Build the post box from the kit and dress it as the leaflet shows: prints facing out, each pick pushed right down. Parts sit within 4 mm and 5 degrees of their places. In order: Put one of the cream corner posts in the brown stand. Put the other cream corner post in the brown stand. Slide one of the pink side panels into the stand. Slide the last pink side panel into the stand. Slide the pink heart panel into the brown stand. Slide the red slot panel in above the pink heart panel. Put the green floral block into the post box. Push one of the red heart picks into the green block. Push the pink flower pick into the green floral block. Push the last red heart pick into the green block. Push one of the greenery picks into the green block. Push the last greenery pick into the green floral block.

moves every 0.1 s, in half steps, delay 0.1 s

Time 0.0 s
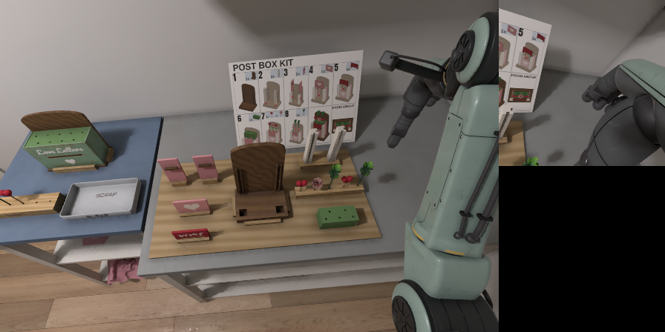C554 R574589345497600509554494584115t519487648i527625649m505626650r484626645e560601258

hold
Rm500498500
Ri497500500m500477498r500488501
Ri495500500m501448482r500451492
Ri493500499m502435455r502429465
Rm502452449r503438437
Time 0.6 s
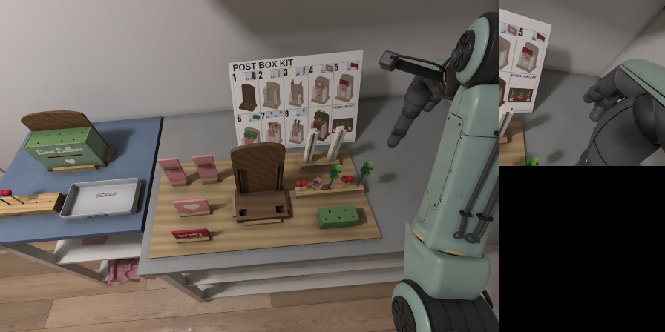C554 R574589345497600509554494584100t519487648i524625649m506587641r483594644e560601258

Rm502478463r503470443
hold
Rm501498492r500500491
Rm500500494r500500498
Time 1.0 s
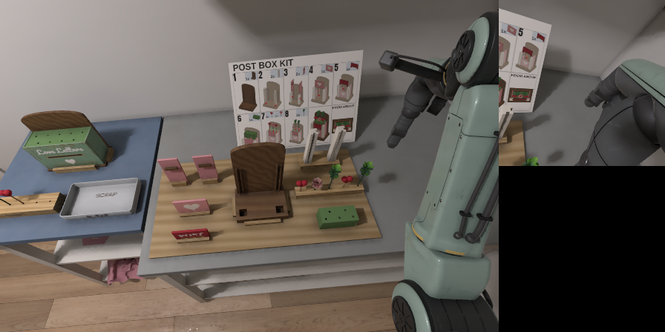C554 R574589345497600509554494584081t520487647i520621650m508553595r486548581e560601258

hold
hold
R500502500e501494492
Re498490486
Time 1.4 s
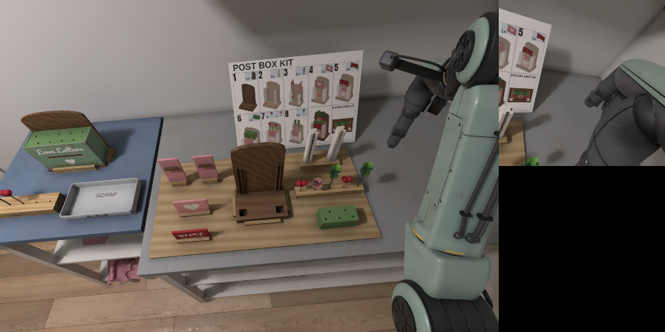C554 R574589345497600509554494584081t520487647i520621650m508553590r486548580e560601258

Re499488483
Re499488483
Re499484480
Re499482477
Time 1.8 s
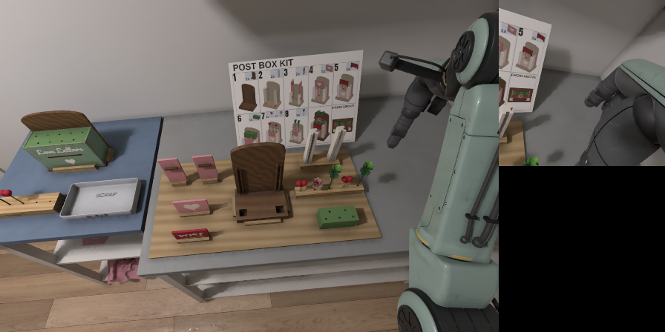C554 R574589345497600509554494584081t520487647i520621650m508553590r486548580e560598255

Re499480477
Re499480477
Re499478477
Re498476476
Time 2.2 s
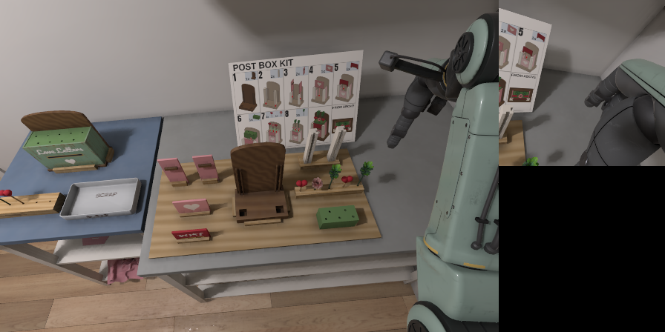C554 R574589345497600509554494584081t520487647i520621650m508553590r486548580e560593250

Re498474476
Re498474476
Re499474477
Re499474477
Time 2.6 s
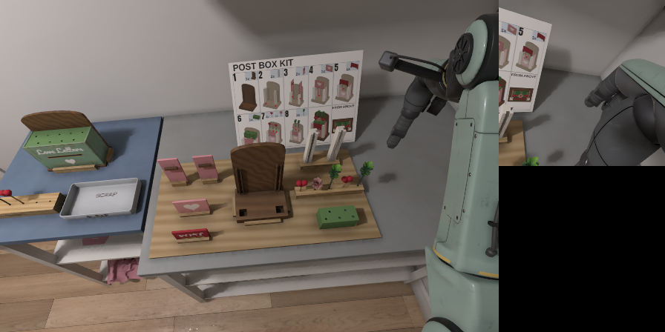C554 R574589346497600509554494584081t520487647i520621650m508553590r486548580e560588245

Re499476480
Re500480484
R500498500e500484487
Re500486490
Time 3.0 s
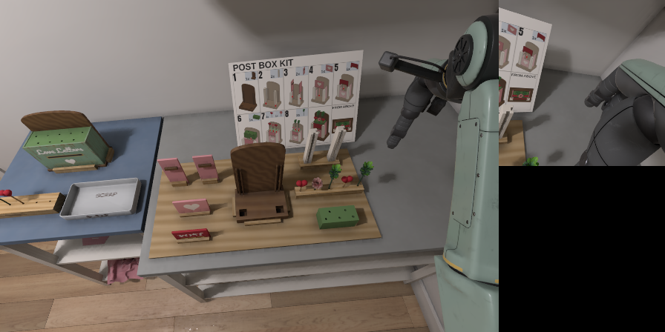C554 R574589345497600509554494584081t520487647i520621650m508553590r486548580e560582241

R500498500
Re499494496
hold
hold
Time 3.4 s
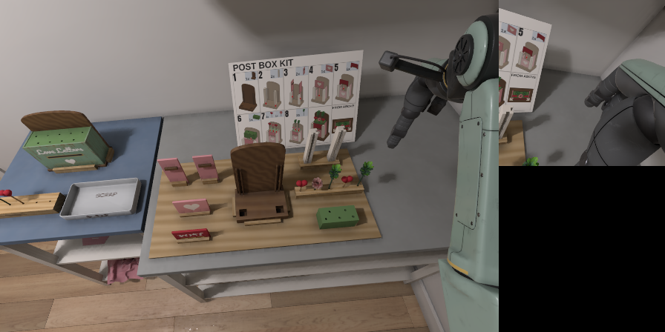C554 R574589345497600509554494584081t520487647i520621650m508553590r486548580e560580240

hold
hold
B501500502
B506500511
B514500525
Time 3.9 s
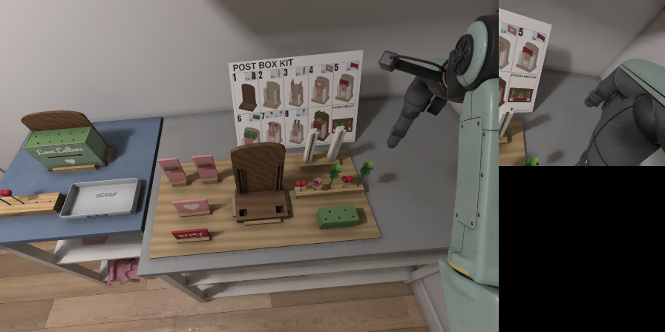C554 R573589346497600509554494584081t520487647i520621650m508553590r486548580e559580240

R495502504 B522501538
B527501548
B531501552
B532502554
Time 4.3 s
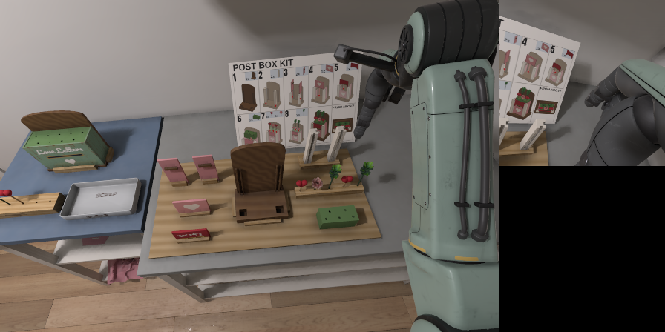C554 R554589355496600509544494589081t520487647i520621650m508553590r486548580e552580248

B530501553
B525501545
B519501534
B512500522
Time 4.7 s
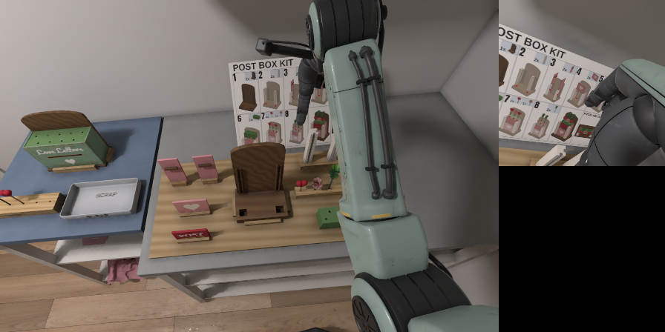C554 R525589365495600508530494595081t520487647i520621650m508553590r486548580e539580259

hold
R506496498
hold
hold
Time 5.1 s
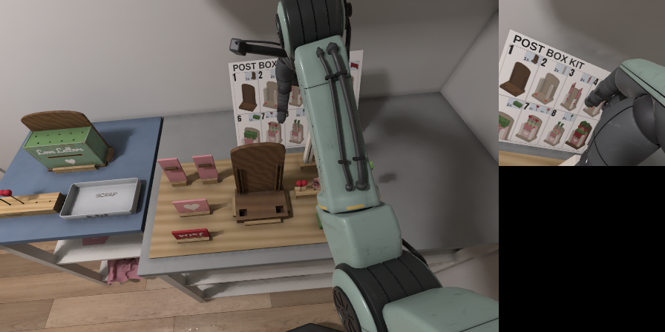C554 R517589367495600508526494596081t520487647i520621650m508553590r486548580e535580262

R498502501
hold
hold
hold
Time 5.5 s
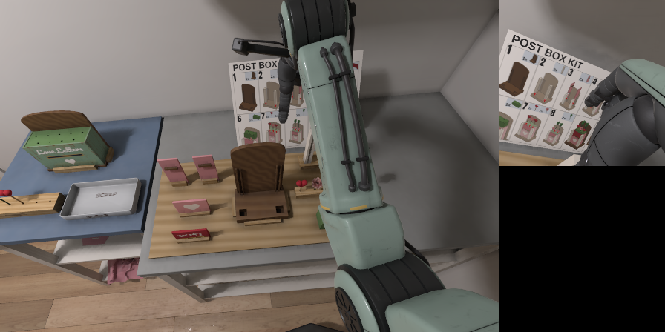C554 R518589367495600508526494596081t520487647i520621650m508553590r486548580e536580262

R508498501500506500500t500502501i500499500
R514500504500512500500t500506501i500495500
R518512509499518498500t500509501i500493500
R523524509497526497500t500511501i500494499
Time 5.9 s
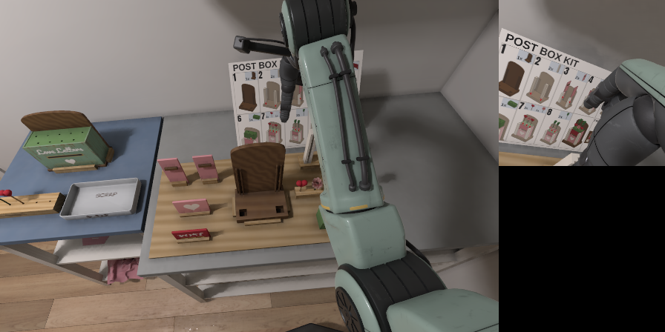C554 R519589367495600508531494595077t520488648i520616651m508553590r486548580e536580262

R525528508497532497500t500509500
R525530508499534498500t500506499i500495499
R522530508499534498500t499505498i499493499
R519528507497534497500t500507500i500491500
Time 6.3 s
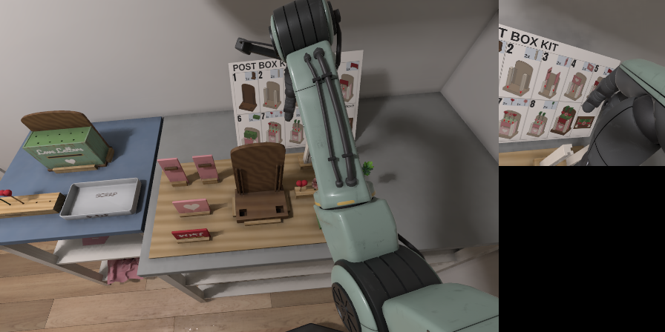C554 R525595369498600507551495586061t520501649i520609650m508553590r486548580e535579263

R519528507497534497500t500509500i500490500
R519528507497534497500t500511500i500489500
R518526506497534497500t500511500i500489500
R518526506496536498500t500511500i500489500
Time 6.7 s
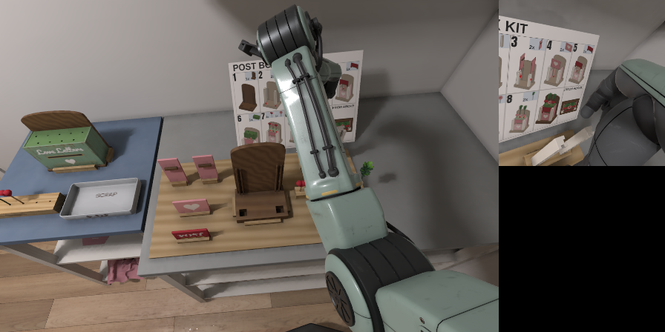C554 R529601371501600505572496570046t519510649i520597650m508553590r486548580e533577266

R518526509497536500500t500511500i500495500
R519528507497534500500t500510500i500495500
R519528507496534498500t500501500i500496500
R518530506496534498500t501510498i502484497m500500497r500500497
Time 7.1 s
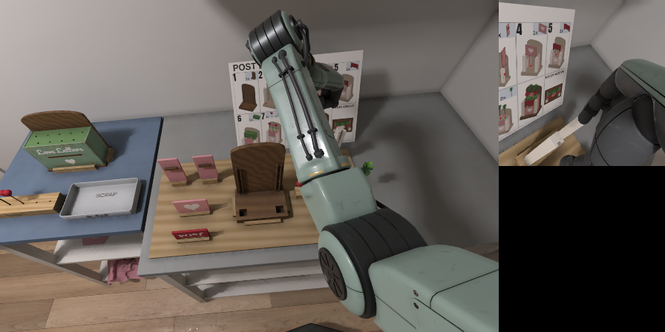C554 R533607372502600502588497548028t519523649i520588650m508553590r486548580e531572272

R519530507497534500500t501500500i499498500m500499500r501500500
R519532507496534501500t500499500i499501500m500500501
R519534507498534501500t499499501i498507501m500500502r500500501
R519534507498530501500
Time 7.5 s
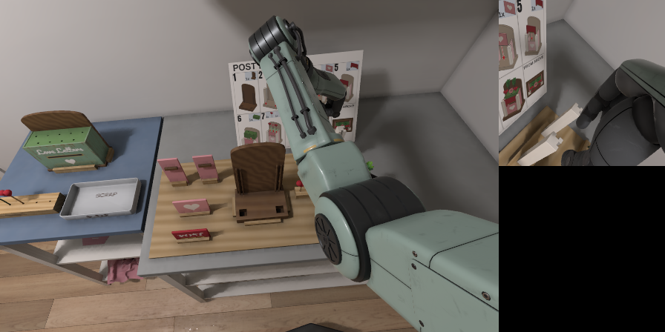C554 R538615374502600498597498523021t520527648i520581650m508552589r487548579e530566280

R515530506497524500500
R508524504497518500500t500501500i500501500
R503514500
hold
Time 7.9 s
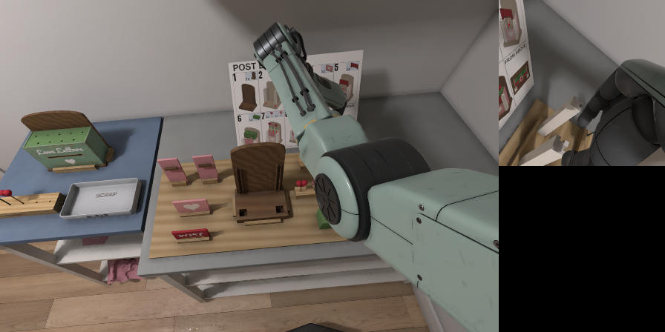C554 R541622375502600496600498504022t519527649i520584650m508553590r487548579e530558288

hold
hold
R496514501506500501500
R491528502510500502500
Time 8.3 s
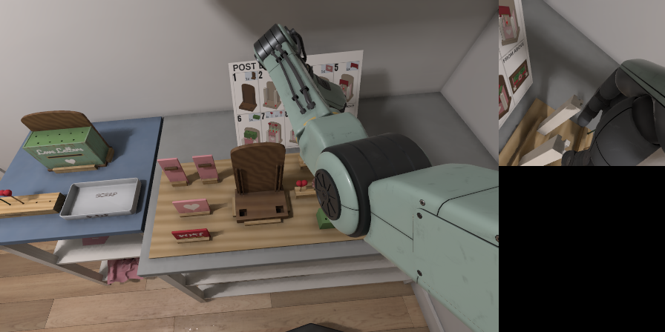C554 R541622375502600496600498503022t519527649i520585650m508553590r487548579e530558288

R493536501508500501500
R496536501
R497534500503500500500
R500526500
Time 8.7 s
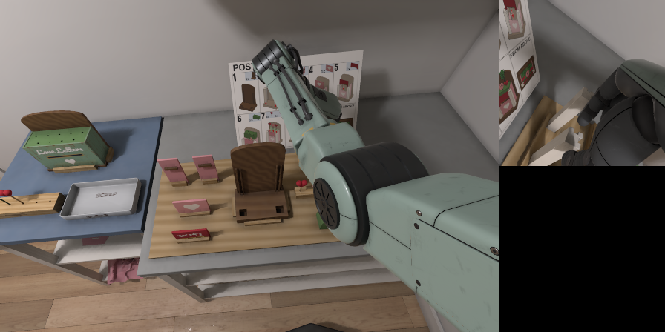C554 R540629375501600501600499503022t519527649i520585650m508553590r487548579e529560287

R500514500
hold
hold
Rt500502500i500499500
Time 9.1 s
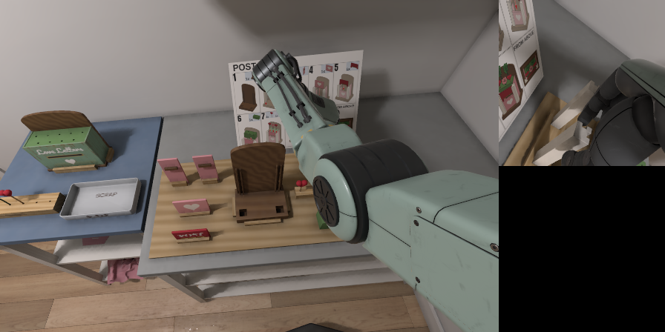C554 R539633375501600502600499503022t519527649i520585650m508553590r487548579e529559287

Rt500505500i500496500
Rt500505500
Rt500505500i500496500
Rt500504500i500496500
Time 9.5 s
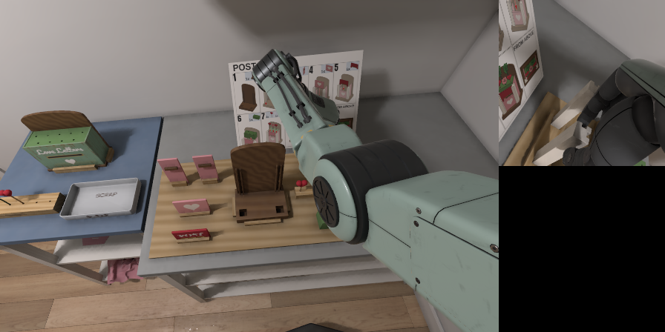C554 R539633375501600502600499503016t519532649i520582650m508552590r487548579e529559287

Rt500504500i500496500
Rt500504500i501496500
Rt500504500i501496500
Rt500504500i501496500
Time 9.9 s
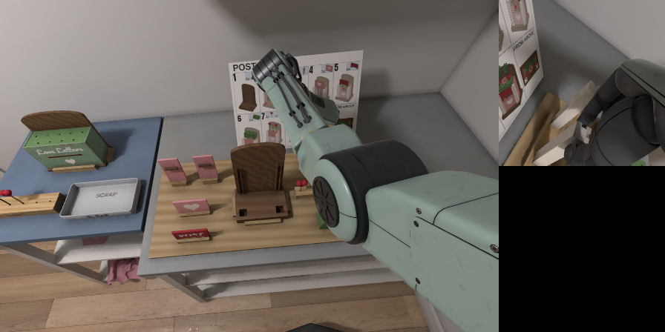C554 R539633375501600502600499503009t520537649i521577650m508552590r487548579e529559287

Rt500504500i500496500
Rt500503499i500497499m500500499
Rt501508497i501492497m500500497r500500497
Rt501514495i502486495m500499496r500500496
Rm500500496
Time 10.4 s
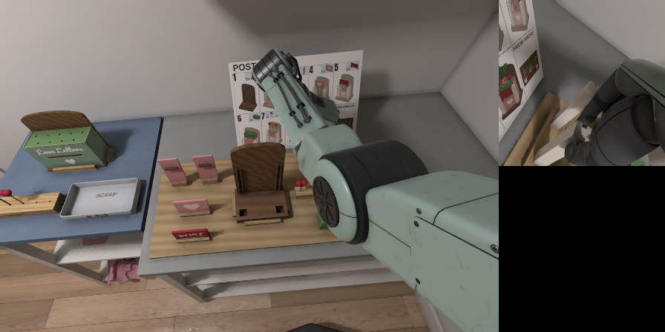C554 R539633375501600502600499503007t520538649i521575650m508553589r487548579e529559287

Rt501514496m500500496r500500497
Rm500500496r500500497
Rm500500496r500500497
Rm500500496r500501497
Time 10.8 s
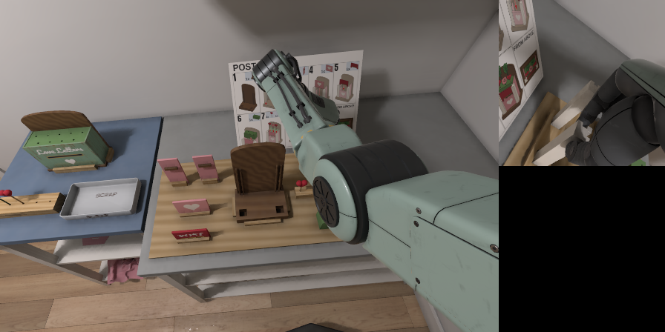C554 R539633375501600502600499503005t520539648i521574649m508553584r487548574e529559287

Rm500500496r500501497
R500496500
R500480500m500500497r500501497
R499462498500498500500
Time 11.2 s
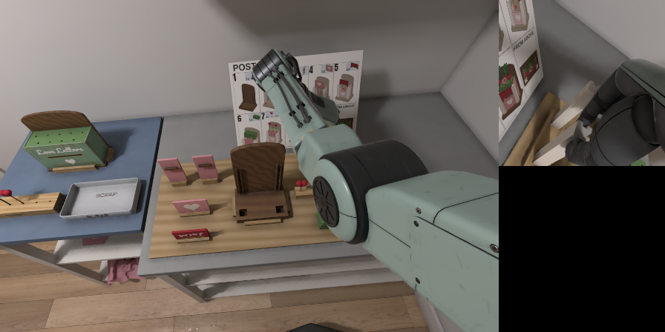C554 R539632375501600502600499503005t520539648i521574649m508552579r487549571e529559287

R497460497500490500500m500501498r500501498
R496468493500482500500
R496472483500474500500m500501499r500502499
R494474474500466500500
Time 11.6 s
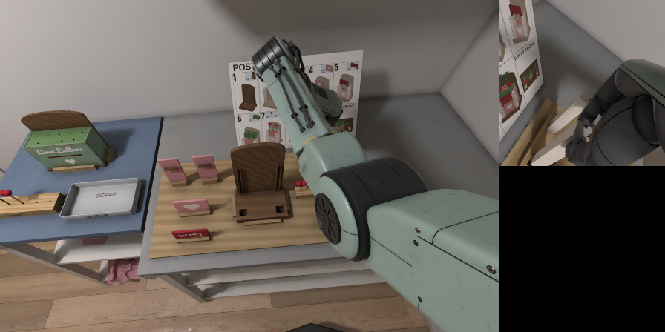C554 R539625375501600503599499510005t520539648i521574649m508553577r486550568e530564282

R493478472499462498500
R493480472499462498500
R493482472500462500500
R491484474500462500500
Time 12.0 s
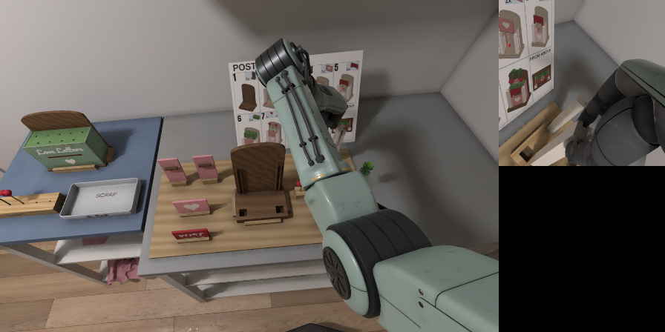C554 R537619369501600502593499537006t520539648i521574649m508554576r486552567e533574270

R492486475500462500500
R492488475500462500500
R492488475500464500500
R492488475498464501500
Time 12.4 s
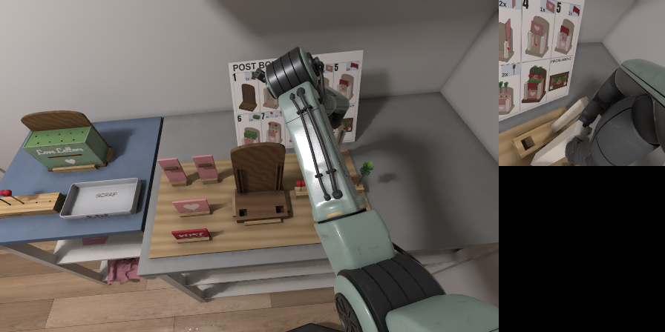C554 R536616363500600503578498562006t520539648i521574649m508554576r486552567e536581259

R494488477498462501500
R494490477500462500500
R492490478501462502500
R492488478500462503500
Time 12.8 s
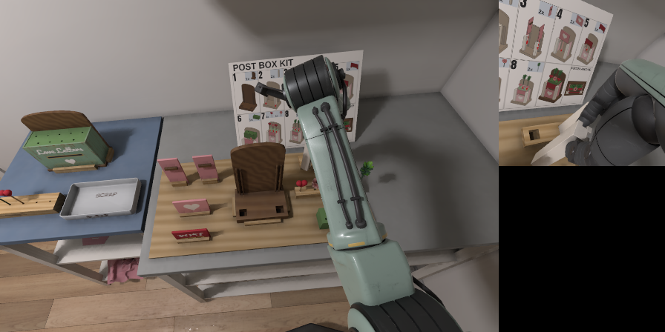C554 R534613358500600502557499582006t520539648i521574649m508554576r486552567e539585250

R492488478498462501500
R492490478500464500500
R492492478501464502500
R491492476500462500500
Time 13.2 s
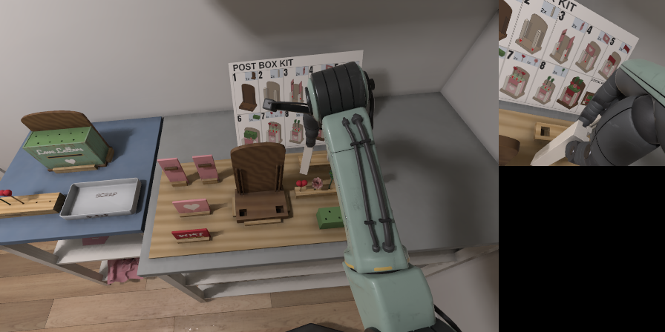C554 R532611353499600502532499595006t520539648i521574649m508554576r486552567e542588244

R491490479500462500500
R491490479498462501500
R491492479498462501500
R491492479498462501500
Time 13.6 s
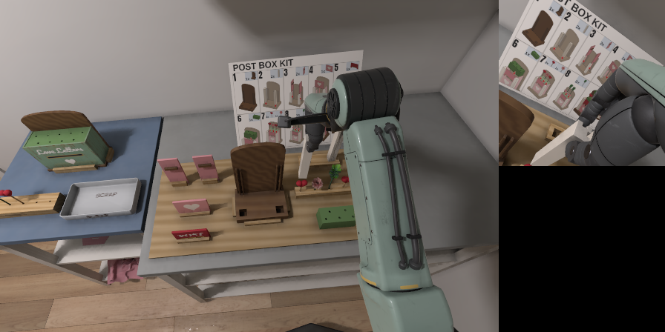C554 R530609348498600501503499600006t520539648i521574649m508554576r486552567e545589240

R489492481498462501500
R489492481498464501500
R488494479498464501500
R488494479501462502500
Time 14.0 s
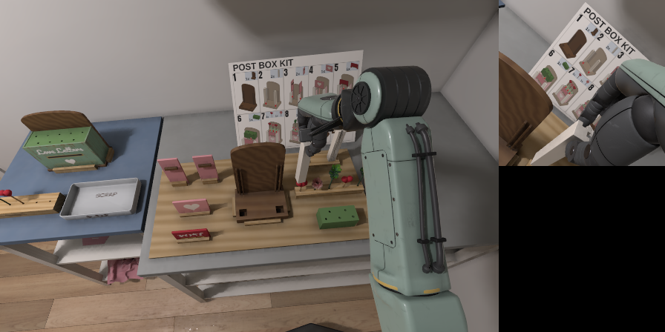C554 R527607344498600500474499597006t520539648i521574649m508554576r486552567e546589239

R488494479501462502500
R486494480498462501500
R483496480497462500500
R482498481498462501500
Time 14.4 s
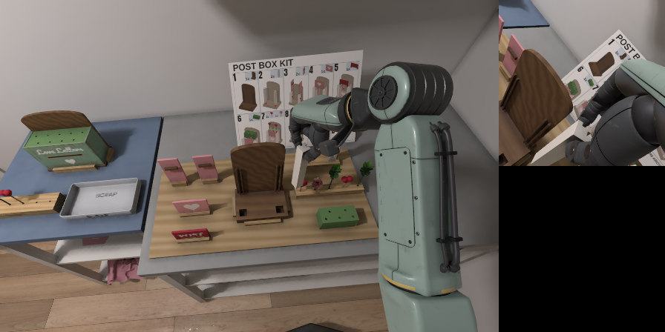C554 R525606339498600500447498585006t520539648i521574649m508554576r486552567e548589240

R482500481498464501500
R480504483498464501500
R479508484498462501500
R481514487500462500500
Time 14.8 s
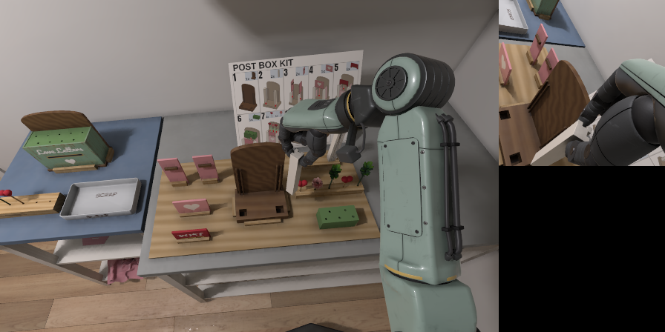C554 R520606335498600499425499567006t520539648i521574649m508554576r486552567e548589242

R482520491500462500500
R484524493498462501500
R488526495498462501500
R491530495500464500500
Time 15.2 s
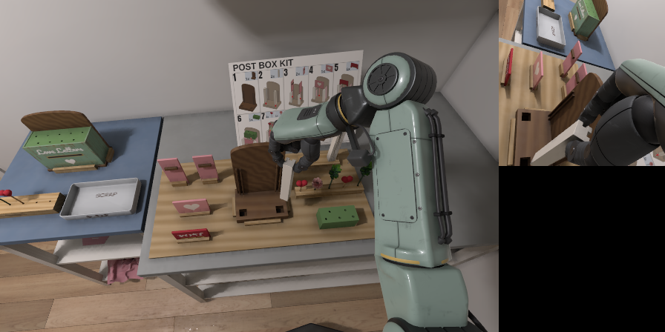C554 R516610332498600499409499542006t520539648i521574649m508554576r486552567e548587246

R492532496500464500500
R493534498497462500500
R494534499498466501500
R497534500500472500500
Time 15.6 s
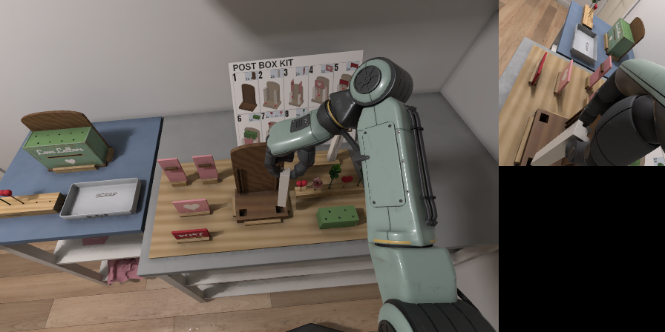C554 R514617331499600498401499514006t520539648i521574649m508554576r486552567e548585252

R500530500500480500500
R500526500500488500500
R500516497500494500500
hold
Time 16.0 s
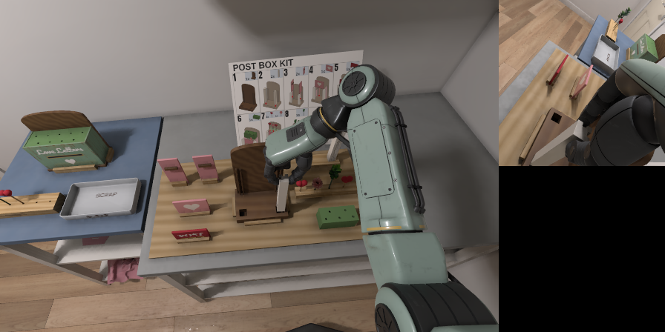C554 R514624331499600497400499498006t520539648i521574649m508554576r486552567e547584255

R500500500
hold
hold
R500502500500498500500
R501504502500496500500
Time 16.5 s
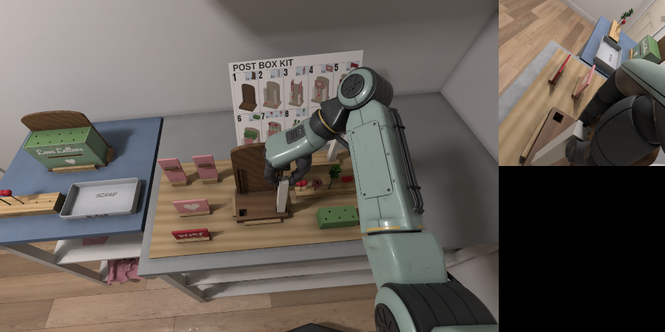C554 R514625331499600497400499497006t520539648i521574649m508554576r486552567e547584255

R501504502501494502500
R501502502501494502500
hold
hold
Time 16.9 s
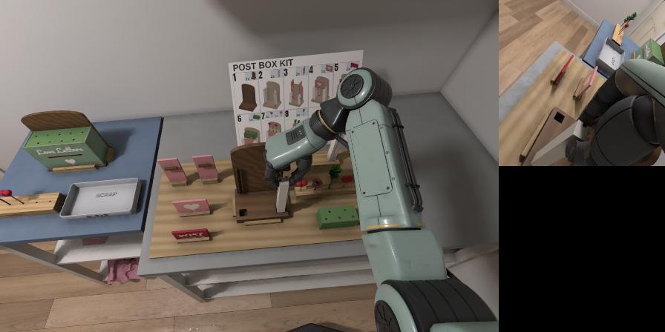C554 R514626332498600498400498493006t520539648i521574649m508554576r486552567e547584256

R500500500
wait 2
R498502501
R497504500
R499506498
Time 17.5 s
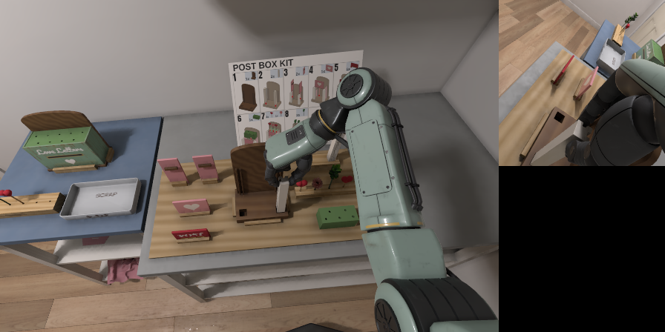C554 R514626332498600498400498493006t520539648i521574649m508554576r486552567e547584256

R499506498
R500506500
R500506500
hold
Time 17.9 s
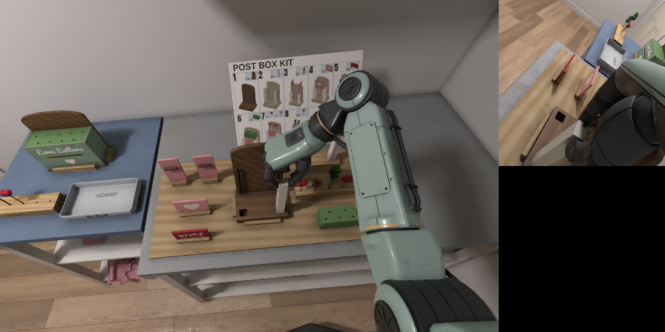C554 R514627332498600498400498493006t520539648i521574649m508554576r486552567e547584256

hold
hold
R501510502
R501520502
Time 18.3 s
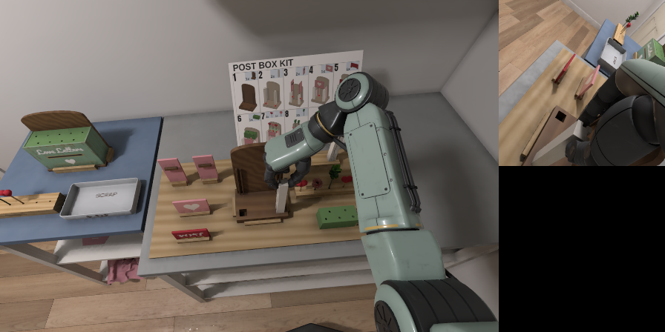C554 R514628332498600498400498493006t520539648i521574649m508554576r486552567e547584255

R500520500
R500514500
hold
hold
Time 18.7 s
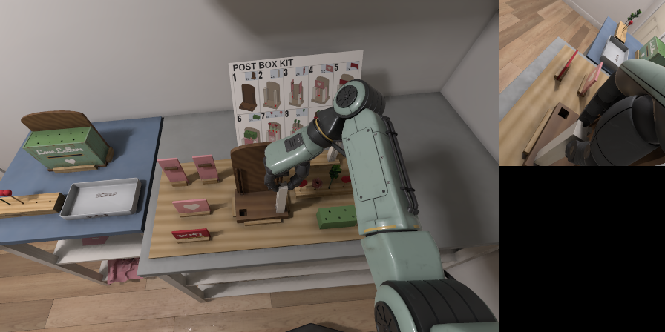C554 R514632332498600498400498493006t520539648i521574649m508554576r486552567e547584255

R500500500t500510497i502490497
Rt500503499i501497499
R500498500t500499500i500501500
hold
R500498500t500499500i499501500
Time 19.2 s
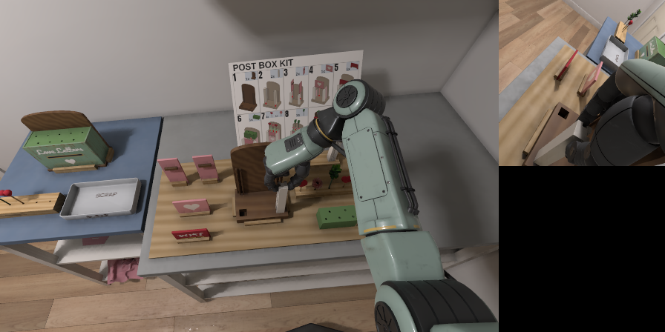C554 R514632332498600498400498493007t519538648i521576650m508554576r486552567e547584255

Rt500499500
Rt500497500i499503500
Rt500492500i499507500m500499503r500498503
Rm500497505r500497507
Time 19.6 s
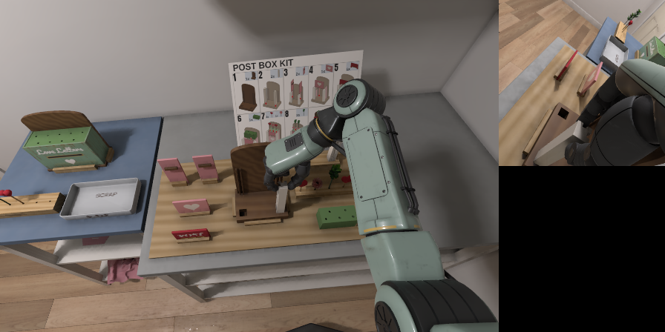C554 R514632332498600498400498493010t519537648i521577650m508554576r486552567e547584255

Rm500499508r500497508
R500496500m500500507r500498508
R500482500m500500504r500499505
R500464500500502500500t500498500i500501500m500500503r500500504
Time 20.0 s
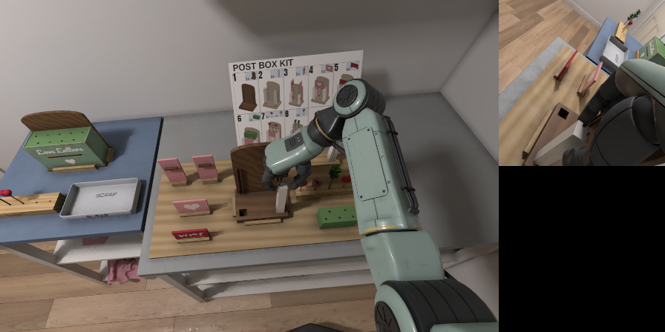C554 R514631332498600498400498493019t519530648i520584650m508552584r487549576e547584255

R501444502503510500500m500500503
R505434503506520501500
R515434511508528501500m500500503
R523444518510532500500m500501502
